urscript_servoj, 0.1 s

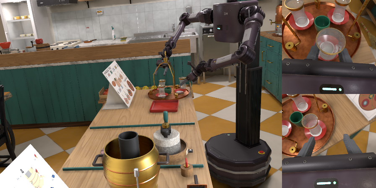R joints 77 87 -120 103 -6 7 -112, 478 -366 122, 59 39 -71, 55 -83 0, 72. L joints 41 26 -97 99 8 -38 -125, 421 -122 83, 53 -58 -61, -73 -68 1, 43. Torso joints 817. Base. Camera 1453 1574 651, -36 -88 -30, -91 40 -10
servoj([1.3436, 1.5112, -2.0961, 1.7941, -0.1018, 0.1303, -1.9469]) # right
rq_move(89) # right
servoj([0.7135, 0.4524, -1.6849, 1.7322, 0.1325, -0.6575, -2.1798]) # left
rq_move(156) # left
set_torso([0.817])
set_base([0.000, 0.000, 0.0000])

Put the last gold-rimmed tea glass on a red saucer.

servoj([1.3440, 1.5126, -2.0960, 1.7965, -0.1020, 0.1292, -1.9479]) # right
servoj([0.7207, 0.3945, -1.6635, 1.6460, 0.0965, -0.6295, -2.1573]) # left
rq_move(161) # left
set_base([0.000, 0.000, 0.0002])
